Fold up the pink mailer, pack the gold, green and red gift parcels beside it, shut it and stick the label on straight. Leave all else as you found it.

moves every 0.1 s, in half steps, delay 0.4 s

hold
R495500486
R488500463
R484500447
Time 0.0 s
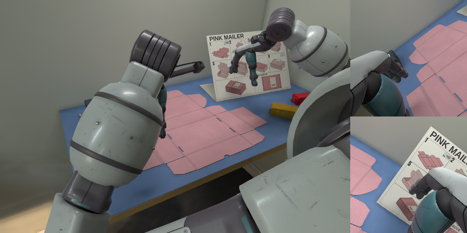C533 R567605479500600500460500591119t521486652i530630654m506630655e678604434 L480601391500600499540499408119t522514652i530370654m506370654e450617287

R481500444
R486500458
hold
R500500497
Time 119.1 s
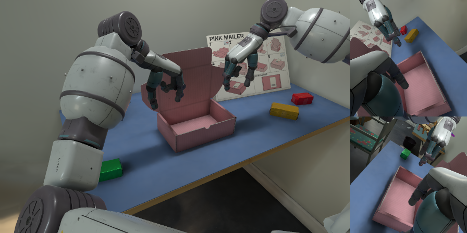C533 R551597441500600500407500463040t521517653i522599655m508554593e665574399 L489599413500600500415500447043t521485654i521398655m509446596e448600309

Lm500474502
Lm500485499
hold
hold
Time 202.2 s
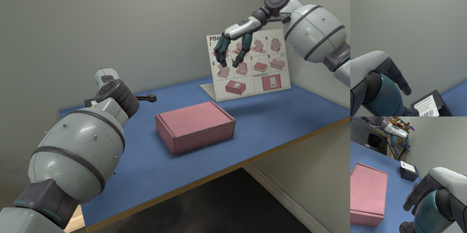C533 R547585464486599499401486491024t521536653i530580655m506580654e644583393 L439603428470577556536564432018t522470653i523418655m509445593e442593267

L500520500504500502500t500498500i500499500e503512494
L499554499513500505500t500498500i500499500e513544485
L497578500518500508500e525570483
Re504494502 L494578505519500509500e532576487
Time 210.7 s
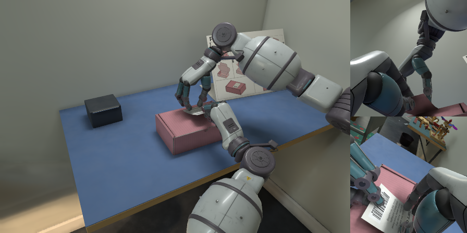C533 R514617437500600500406500465024t521536653i530580655m506580654e623596388 L524614419462538585536590476000t521449652i525434655m509444578e487643275

Rt500500501m500501501 Lt502492497i502510496
Rt500499501 Lt501497499i501504499
Rm500502501 Lt500501500i500499500
hold
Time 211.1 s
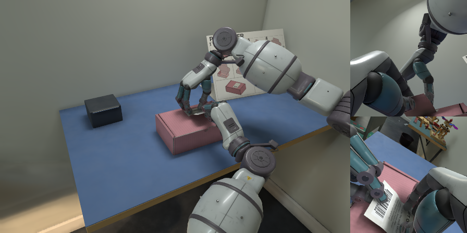C533 R514618436500600500406500465024t521536653i530580654m506580654e623596388 L524614419462538585536590476000t521449653i525434655m509444578e487643275

Lt500501500i500499500
Rt500498500 Lt500501500i500499500
Rm499502500 Lt500503500i499497500
Rt500497500 Lt501509500i499493500m500501504
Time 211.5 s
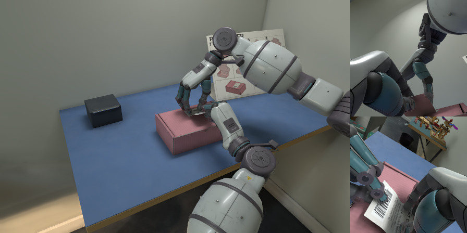C533 R514618436500600500406500465023t521537653i530581655m506580654e623596388 L524614419462537585536590476000t521450653i525432655m509444578e487643275

Rt500497501 Lt501513500i499492500m500500505
Rm500502501 Lt501512500m500501509
Rt500497501 Lt501509500m500500506
Lm500499505
Rm500501501 Lt502503500m500500503
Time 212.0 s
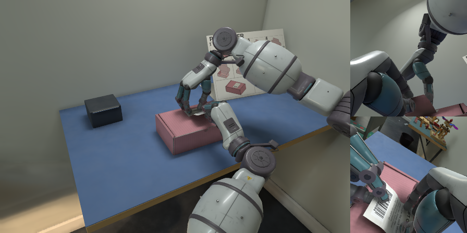C533 R514618436500600500406500465024t521536653i530580654m505581654e623596388 L524614419462537585536590476000t521453653i524429655m509444579e487643275

Rt500497501 Lt502501501m500500503
Lt502499501
Lt502498501m500500502
Rm501501501 Lt502497500
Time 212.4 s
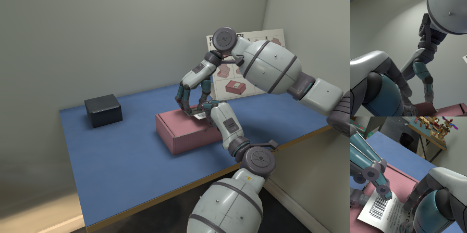C533 R513618436500600500406500465025t521536653i530580654m505581654e623596388 L524614419462537585536590476011t520465652i524423655m509445588e487643275

Lt502497500m500501502
Rt500496500 Lt502497500
hold
L500502503
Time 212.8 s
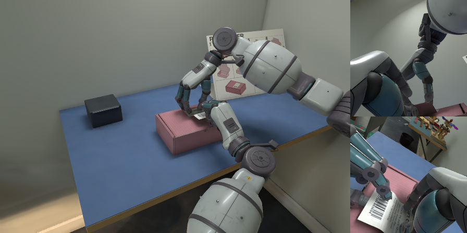C533 R513617436500600500406500465025t521536653i530581655m505581655e623596388 L524614419462537585536590476011t521465653i524423655m509445591e487643275

hold
Rm499501501
Rt500498501 Lt500499500
hold
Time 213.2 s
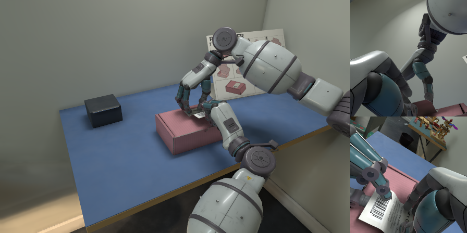C533 R513618436500600500406500465025t522535653i530581655m506581655e623596388 L524614419462538585536590476006t522461653i524423655m509446593e487643275

R503510503t500499501m500501500 L502502493t499504500i499496500
L510502478t500509500i499492500e494502487
Rm500501500 L515500462t499514500i498490500e491504478
Rt500498500 L515496451t500512500i499489500e493508471
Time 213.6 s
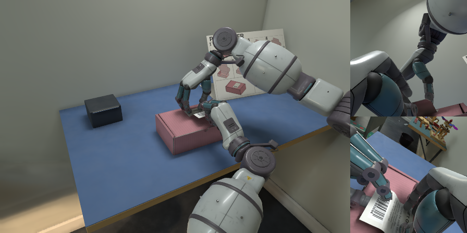C533 R513617436499600500406500465026t521534653i530581655m506580655e623596388 L524614419462537585536590476006t522461653i524423655m509446593e487643275

L511492441t500509500i499491500e490512463
L508486431t500504500e485510457
R503500500 L499480425e478504452
R503486497 L490474423e470498449
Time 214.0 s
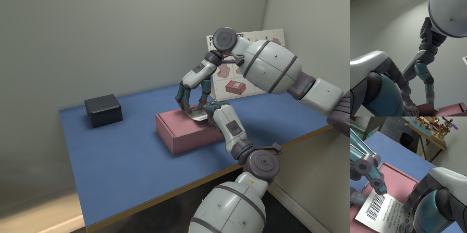C533 R514617436500600500406500465025t522535654i530581655m506581655e623596388 L526614414462537585536590476017t522469653i523416655m509446593e486643273

R509476481t500499500 L483470421e467496446
R522480456t500501500m500499500 L481468420500500500500e466494445
R524496452 L486474437e475494458
R513512472 L494488470
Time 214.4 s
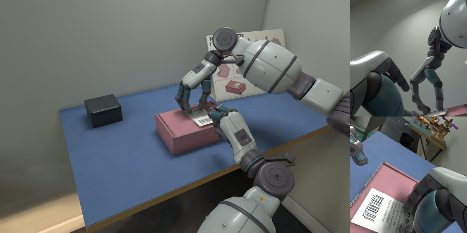C533 R514617436500600500406500465027t521534653i530581655m506581655e624596388 L527610398462538585536590476030t522477653i522407655m509446593e481645261

R505524493t500501500
R500528500
R500520500
hold
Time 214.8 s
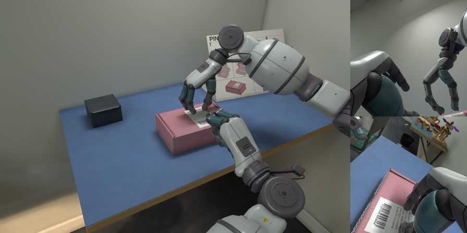C533 R517614429500600501406500465026t521534653i530581655m506581655e629599387 L524605384463538585536590476030t522477653i522407655m509446593e476644253

R500502497
R500484494
R508474479m500501500
R521476454
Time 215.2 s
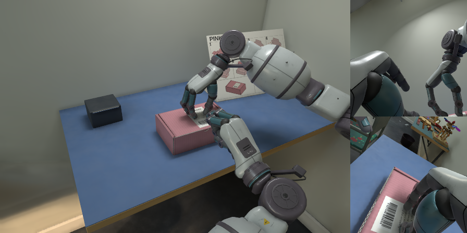C533 R518618428500600500406500465025t522535653i530581655m506580654e631601386 L524604383463538585536590476030t522477653i522407655m509446593e476644252

R524496452
R516514472
R503524492
R499528499
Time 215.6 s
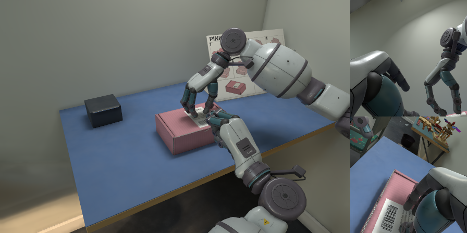C533 R518615426500600500406500465025t521535653i530581655m506581655e632601387 L524604383463538585536590476030t522477653i522407655m509446593e476644252

R500520500
hold
hold
hold
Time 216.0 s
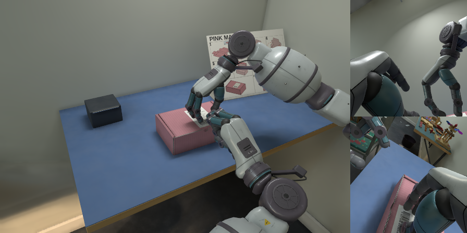C533 R522617419500600500406500465025t521535653i530581655m506581654e637605385 L524604383463538585536590476030t522477653i522407655m509446593e476644252

R500472500t501498500i500502500m500501500
R504440504t501493500i500505500m500506500
R523426528498506504500t500491500i500508500m500509500e513462518
R546442553498514507500t500490500i500510500m500510500
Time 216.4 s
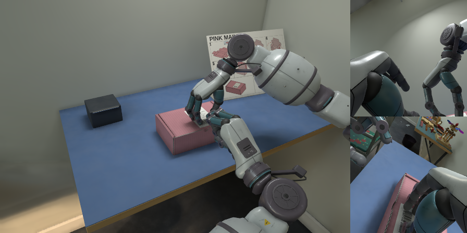C533 R522618419500600500406500465025t521536653i530581655m506581654e637606385 L524604383463538585536590476030t522477653i522407655m509446593e476644252

R559450571498518510500t500493500
R560454572498518510500
R559454574498518510500
R560454572498518510500
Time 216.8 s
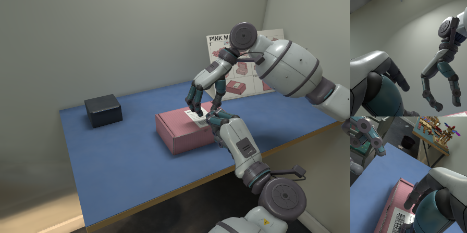C533 R523609421499600500406499467036t521530653i530585655m506586654e637601387 L524604383463538585536590476030t522477653i522407655m509446593e476644252

R560454572500518508500
R556456568500516508500
R535472541498510504500
R512492513
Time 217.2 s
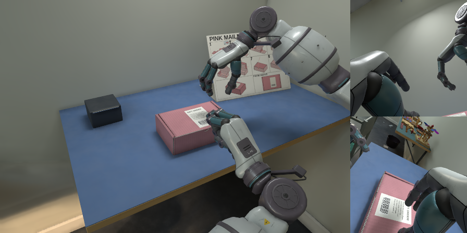C533 R537597438491600498402491481049t521523653i530593655m506593654e648596389 L524604383463538585536590476030t522477653i522407655m509446593e476644252

hold
hold
R500500500
hold
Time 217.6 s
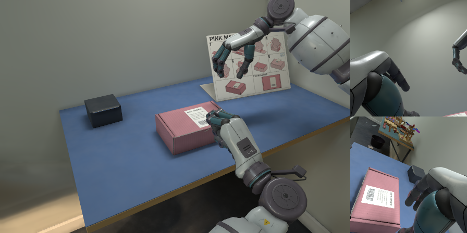C533 R547589450486599498401486491049t521523653i530593655m506593654e651592390 L524604383463538585536590476030t522477653i522407655m509446593e476644252

hold
hold
hold
hold
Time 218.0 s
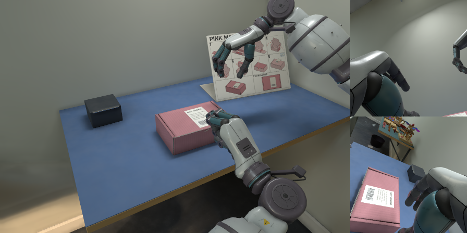C533 R546589450486599498401486491049t521523653i530593655m506593654e651592390 L524604383463538585536590476030t522477653i522407655m509446593e476644252

hold
hold
hold
hold
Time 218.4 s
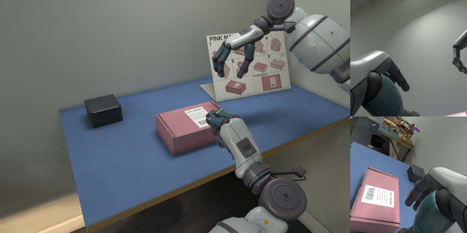C533 R546589450486599498401486491049t521523653i530593655m506593654e651592390 L524604383463538585536590476030t522477653i522407655m509446593e476644252

hold
hold
hold
hold
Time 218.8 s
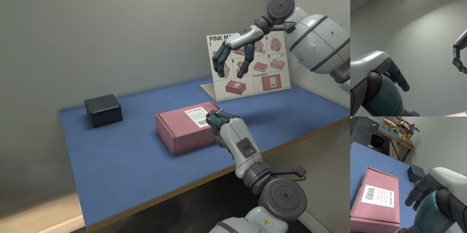C533 R546589450486599498401486491049t521523653i530593655m506593654e651592390 L524604383463538585536590476030t522477653i522407655m509446593e476644252

done
